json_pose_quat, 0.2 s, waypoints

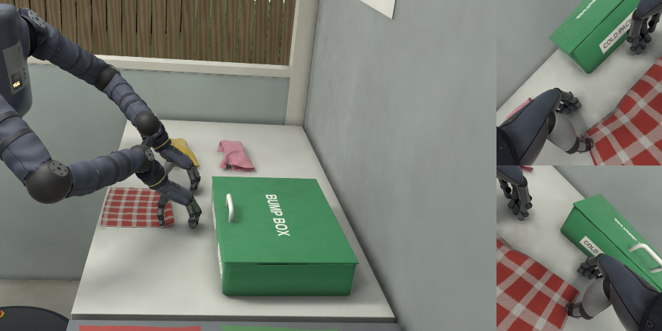R 551 -54 15, -1 0 -100, 97 22 -1, 64, tips 15 7 124, 21 86 125, 4 86 125, -12 86 122, -27 88 109. L 534 154 15, -1 0 -100, -100 5 1, 64, tips 15 -6 124, 21 -85 125, 4 -85 125, -12 -86 122, -27 -88 109. Base. Camera 684 -1540 832, 3 92 -39, 100 0 8
{"right": {"position": [0.551, -0.054, 0.015], "rotation": [0.004, -0.623, -0.782, 0.001], "gripper": 0.064, "thumb": [0.015, 0.007, 0.124], "index": [0.021, 0.086, 0.125], "middle": [0.004, 0.086, 0.125], "ring": [-0.012, 0.086, 0.122], "little": [-0.027, 0.088, 0.109]}, "left": {"position": [0.534, 0.154, 0.015], "rotation": [0.003, 0.688, -0.725, -0.003], "gripper": 0.064, "thumb": [0.015, -0.006, 0.124], "index": [0.021, -0.085, 0.125], "middle": [0.004, -0.085, 0.125], "ring": [-0.012, -0.086, 0.122], "little": [-0.027, -0.088, 0.109]}, "base": [0.000, 0.000, 0.000]}

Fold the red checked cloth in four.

{"right": {"position": [0.555, -0.053, 0.014], "gripper": 0.062, "thumb": [0.014, 0.009, 0.124], "index": [0.020, 0.086, 0.125]}, "left": {"position": [0.537, 0.154, 0.014], "rotation": [0.002, 0.689, -0.725, -0.002], "gripper": 0.059, "thumb": [0.015, -0.011, 0.124], "middle": [0.004, -0.086, 0.125], "ring": [-0.012, -0.085, 0.122]}}
